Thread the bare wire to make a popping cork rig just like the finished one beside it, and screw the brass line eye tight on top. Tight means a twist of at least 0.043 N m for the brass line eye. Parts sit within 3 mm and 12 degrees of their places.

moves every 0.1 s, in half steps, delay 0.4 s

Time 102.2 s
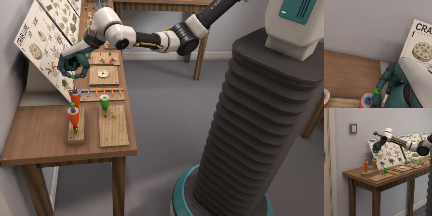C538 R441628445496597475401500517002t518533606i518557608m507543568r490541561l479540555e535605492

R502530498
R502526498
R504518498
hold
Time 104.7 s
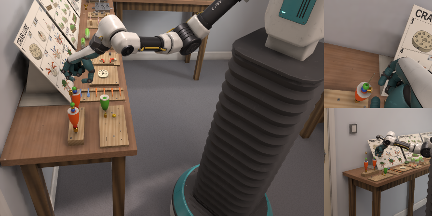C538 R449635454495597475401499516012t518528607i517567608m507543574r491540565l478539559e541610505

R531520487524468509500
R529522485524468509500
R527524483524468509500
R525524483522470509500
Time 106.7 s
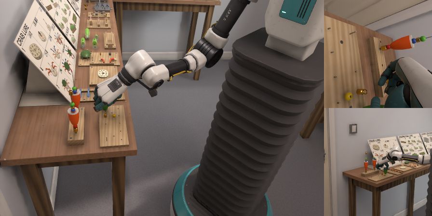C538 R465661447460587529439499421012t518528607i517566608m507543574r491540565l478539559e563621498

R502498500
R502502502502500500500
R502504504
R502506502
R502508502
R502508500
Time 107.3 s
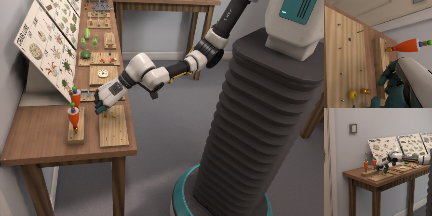C538 R465661448460587529440499420012t518528607i517566608m507543574r491540565l478539559e563621498

R502506498
R502506498
R500508498
R500508500
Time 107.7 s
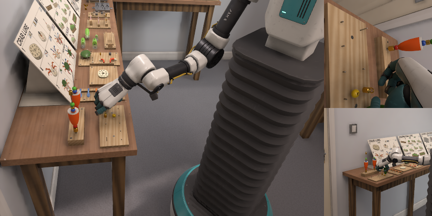C538 R465663448460586530440500420012t518528607i517566608m507543574r491540565l478539559e563621498

R502508500
R502508500
R502508498
R502506498
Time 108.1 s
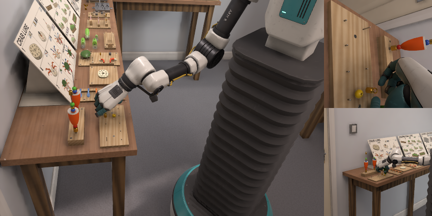C538 R465665448460586530440500420012t518528607i517566608m507543574r491540565l478539559e563621498

R502504498
R504504500
R504504500
R504506500
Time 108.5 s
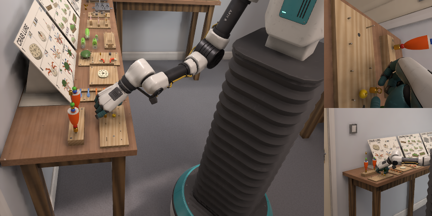C538 R465667448460586530440500420012t518528607i517566608m507543574r491540565l478539559e563621497

R502506498
R502496500
R502496500m499501501
hold
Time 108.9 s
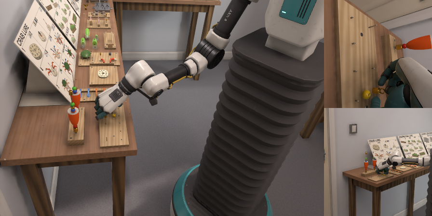C538 R465669448459586530440500420012t518528607i517566608m507543574r491540565l478539559e564621497

hold
Rm500500501
hold
Rt500505500i501495500
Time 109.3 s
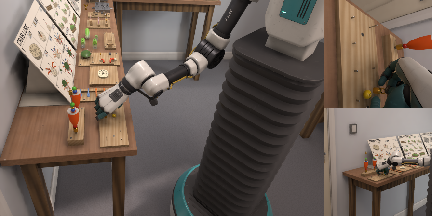C538 R465669448460586530440500420012t518528607i517566608m506544574r491540565l478539559e564621497

hold
Ri501495500
Rt500502500i500495500
Ri500495500
Rt500502500i500494500
Rt500503500i500500499
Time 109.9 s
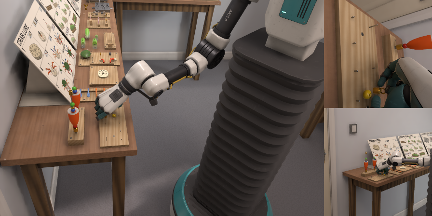C538 R465669448460586530440500420005t518532607i518561608m506543574r491540565l478539559e564621497

R502496498t500500499i500499499
Rt501502498i501496498m500500498r499500499l501500499
Ri501495498m500500497r500500497l501500497
Rt501503498m500500497
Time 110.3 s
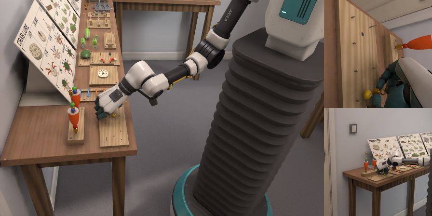C538 R465669448460586530440500420002t517534607i518557609m506543574r491540565l478539559e564621497

Rt500504498i501496498m500500497r500500497
Rm500500497r500500497l500500498
Rm500500497l500501498
Rt500503499i500496498m500500497r500500497l500501498
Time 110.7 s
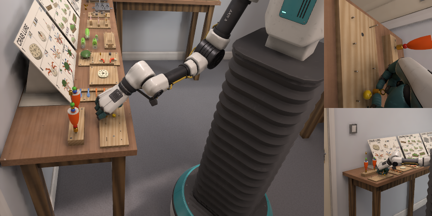C538 R465669448460586530440500420001t518534606i519556608m506544572r490540563l479539557e564621497

hold
Rm500500497r500501498l500501498
hold
hold
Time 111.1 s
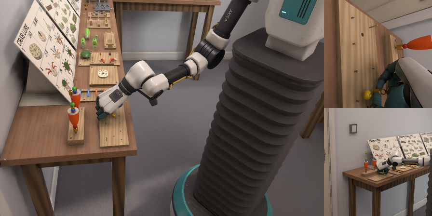C538 R465669448460586530440500420000t518535606i519556608m506544568r490540560l479540554e564621497

R500498498m500501499r499501499l500501499
hold
hold
hold
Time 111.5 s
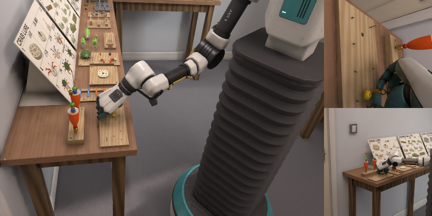C538 R465669448460586530440500420000t518535606i519556608m506544565r490541558l478541552e564621497

R506484500
R510472496
R525470487500502500500
R539480474500506500500
R546496466500508500500
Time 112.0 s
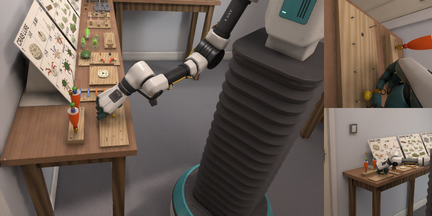C538 R465668448460586530440500420001t518535606i519556608m506545565r490541557l478542552e564621497

R542510468
R529518479
R516518491
R506512496
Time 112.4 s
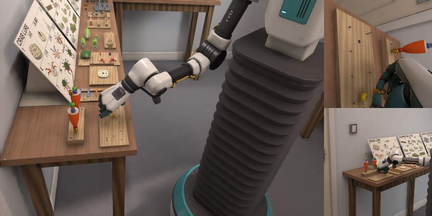C538 R470665445460586531438499421001t518535606i519556608m506545565r490541557l478542552e569622494

hold
hold
hold
R500496498500502500500
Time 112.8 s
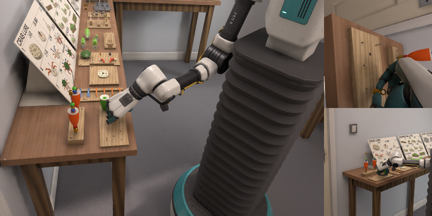C538 R475668441461586531437500422001t518535606i519556608m506545565r490541557l478542552e572623491

R498498500
R498502500500502500500
R498504500
hold
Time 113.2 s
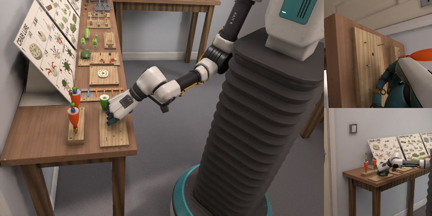C538 R475669441461586532437500423001t518535606i519556608m506545565r490541557l478542552e572623491

R502496500
hold
hold
hold
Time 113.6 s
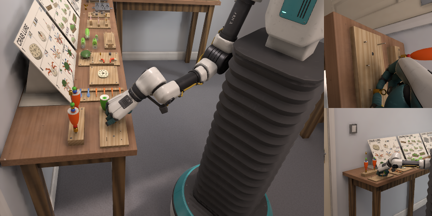C538 R474669441461586532436500423001t518535606i519556608m506545565r490541557l478542552e571623491

hold
hold
Rt500502499i500497499r500501500
Rt500501500i500499500r500501500
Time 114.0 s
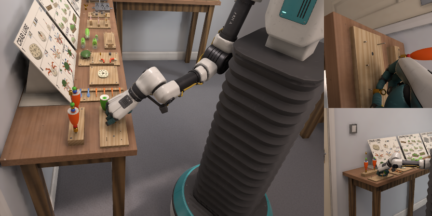C538 R474669441461587532436500423001t518535606i519556608m506545565r490541557l478542552e572623491

Rt500498500i500501500r500499500
Rt500496500i500504499r500499500
Rt500494500i499508499m500500501r500499501l500500501
R502498498t500492500i499510499m500499505r500499504l500500503
Rt500497500i499506500m500500506l501498505
Rm500500506l500499503
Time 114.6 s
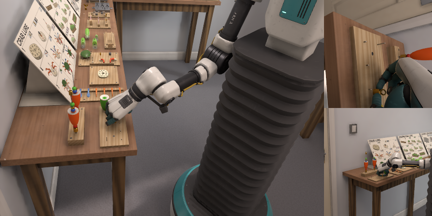C538 R474669441461587532436500423005t518532606i519559607m506545565r490541557l478542552e572623491

R502494500m500500505r500500502
R502486500494500494500r500500502l500500502
R502480500489500485500r500500502
R498478500485498479500m500500501r500500502
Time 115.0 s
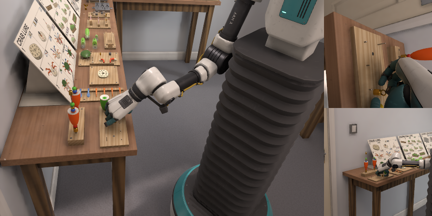C538 R474669441461587532436500423013t518527606i517566607m506544571r490540561l478540556e572623491

R498480500481496477500r500500502l500500501
R498482500479496475500r500500502
R500482500479496473500r500500502
R500482500479496473500l501499501
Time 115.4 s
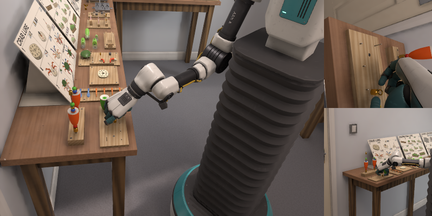C538 R474666441470592525437500423013t518528606i517566607m506544574r490540564l478540558e569622493

R502482500479498473500
R502484500479498473500
R500484498481498475500
R500490498489498485500
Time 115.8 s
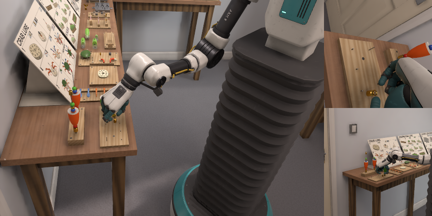C538 R475664441484598512439500421013t518528606i517566607m506544574r490540566l478540559e561620500

hold
hold
R502496500
hold
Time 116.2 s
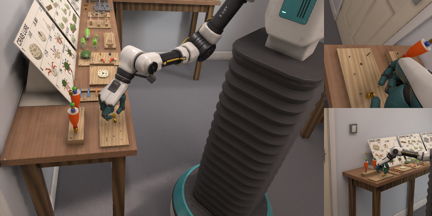C538 R475662440499600501440500420013t518528606i517566607m506544574r490540566l479539559e554617505

R502500502
R504504504498498500500
R506506504
R504508502
R502508500
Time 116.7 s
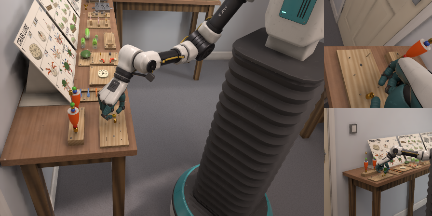C538 R475662440499600500440500420013t518528606i517566607m506544574r490540566l479539559e554617506

R502510500
R502510498
R502512498
R502510498
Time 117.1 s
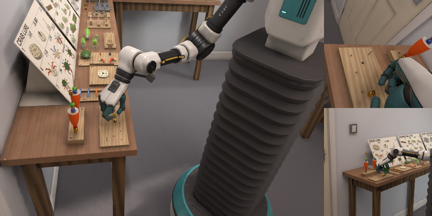C538 R475664441500600499441499420013t518528606i517566607m506544574r490540566l479539559e555617506

R502508500
R502506500
R502506498
R502504498
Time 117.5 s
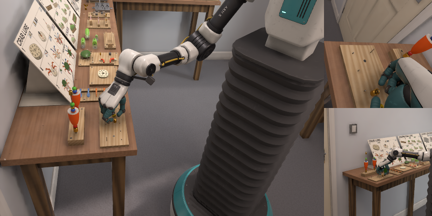C538 R475667441500600499441499420013t518528606i517566607m506544574r490540566l479539559e555617506

R502504498
R502504500
R502506500
R500504500
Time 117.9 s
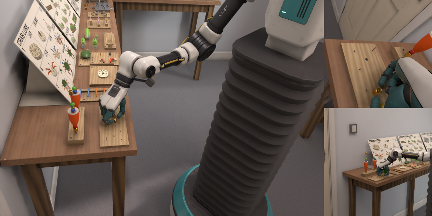C538 R475669441500600499441499420013t518528606i517566607m506544574r490540566l479539559e555617505

hold
hold
hold
R502498498
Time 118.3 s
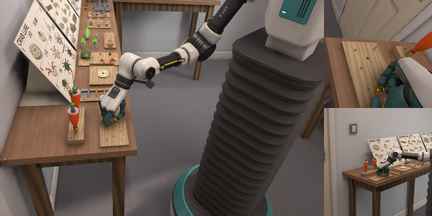C538 R475670441500600499441499420013t518528606i517566607m506544574r490540566l479539559e556617505

R502502500502500500500
R502504500
R502496500500500500500i500500501
R502496500
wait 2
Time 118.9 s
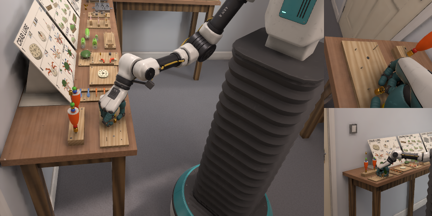C538 R475671441499600500441500420012t518528606i517566607m506544574r490540566l479539559e555617504

hold
hold
Rt500503501i500497501
R502498500502500500500t500505500i501495500
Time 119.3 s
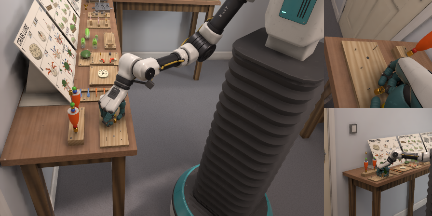C538 R475670441500600499441499420012t518528606i518566608m506544574r490540566l479539559e555617505

hold
Rt500503500i501495500
Ri500495500
Rt500501500i500495500
Rt500502500i500495500
Rt500503500i501495500
Rt500500499i500499499
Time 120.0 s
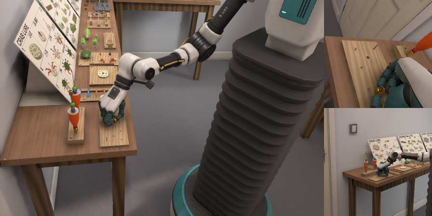C538 R475670441500600500441500420005t518533606i519560608m506544574r490540566l479539559e555617504

Rt500502498i500498498m500500498r500501498l500500498
Rt500503498i500498498m500500497r500500497
Rt500504498i500497499m500500497l501500497
Rm500500497r500500497
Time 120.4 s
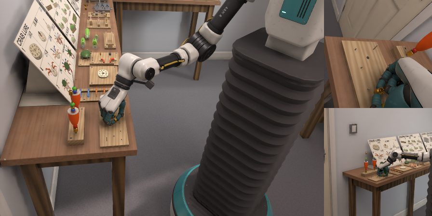C538 R475670441500600500441500420002t518534607i519556608m506544574r490540566l479539559e555617504

Rm500500497r500500497l501501498
Ri501496499m500500497r500500497l500500498
Rm500500497r500500497l500500498
R502496498
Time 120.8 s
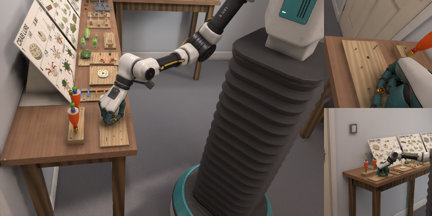C538 R475670441500600500441500420001t518534606i519556607m506544571r490540563l479539556e555617504

R502492498m500500497r500501498l500501498
R502484498
R500468500
R498448500m500501499r500501499l500501499
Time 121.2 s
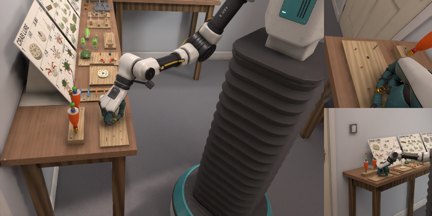C538 R475670441500600500441500420000t518535606i519556608m506544567r490540560l479539554e555617504

R494424500
R488404501
R476390503
R462388506500498500500
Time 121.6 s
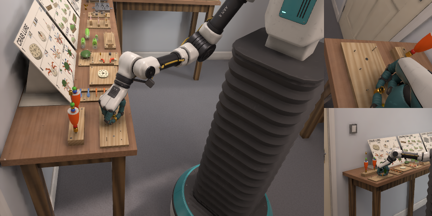C538 R475665441499600500441500420001t518535606i519556608m506544565r490541558l479541553e555617506

R445394512
R431400515
R421406510500498500500
R420416506500496500500
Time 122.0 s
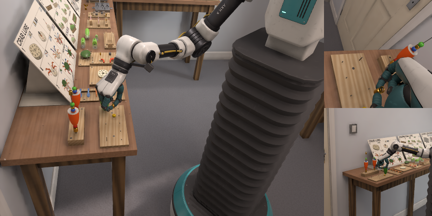C538 R472648442499600500441500420001t518535606i519556608m506545564r490541558l478541552e546612509

R422428504
R428448507t501502499i501496497r499501499
R436472507
R448490508
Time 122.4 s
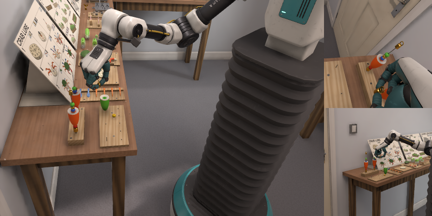C538 R457630444499600500442500419001t518535606i519556608m506545564r490541558l478541552e532602507

R462498506
R476498505
hold
hold
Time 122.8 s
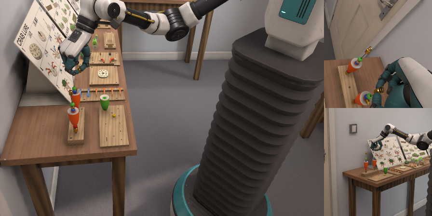C538 R442622445500600500443500418001t518534606i520556607m506545564r490542557l478541552e524594499

hold
hold
hold
R506498498
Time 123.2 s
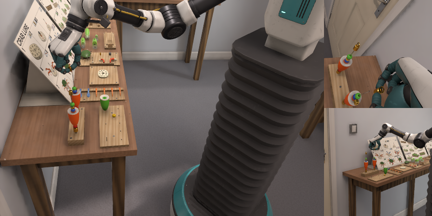C538 R438622446500600500443500418001t518534606i520556607m506545564r490542557l478541552e522592497

R508500496
R510502494
R512502495
R512502497
R510504498
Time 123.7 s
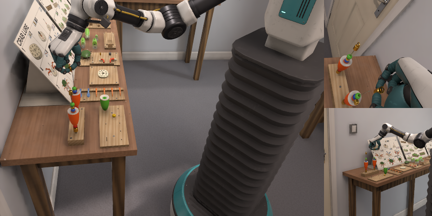C538 R439622446499600500443500418001t518534606i520556607m506545564r490542557l478541552e523593498

R506506498
R504508500
R502508500
R502508500
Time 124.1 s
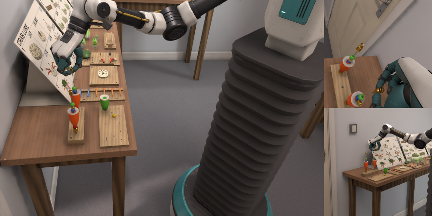C538 R440623445499600500443500418001t518534606i520556607m506545564r490542557l478541552e524594498

R502504498
hold
R504500500
hold
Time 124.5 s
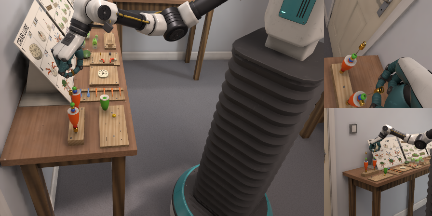C538 R440626445499600500443500418001t518534606i520556607m506545564r490542557l478541552e524595498

R502496500
R504496500
R504496500
hold
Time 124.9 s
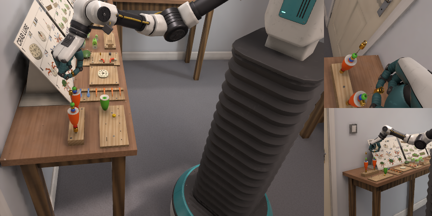C538 R440626445499600500443500418001t519534606i520556607m506545564r490542557l478541552e524595497

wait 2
Ri500496498
R504498500500510500500t500505498i500494497
R504498502500526500500m500500499r500501499l500500499
R506498502500538500500
R506496502500544500500t501505498
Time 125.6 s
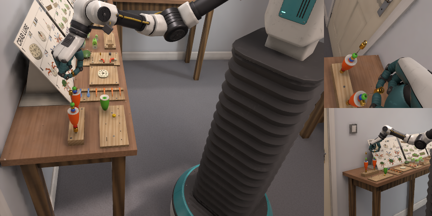C538 R440626445499600500443500418001t519534606i520556607m506545564r490542557l478541552e524595498

R506498500500544500500m500500499
R506498500500542500500
R506498502500552500500r500500499
R506498502500564500500
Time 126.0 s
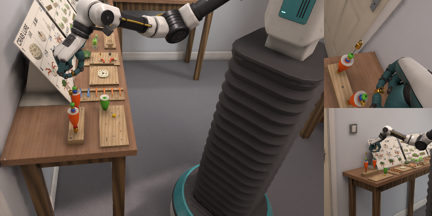C538 R441626445500600500426500432001t518534606i519556607m506545563r490543556l478541551e527598497

R506498502502576500500
R506498500502582500500
R504498500502586500500
R504498498502586500500
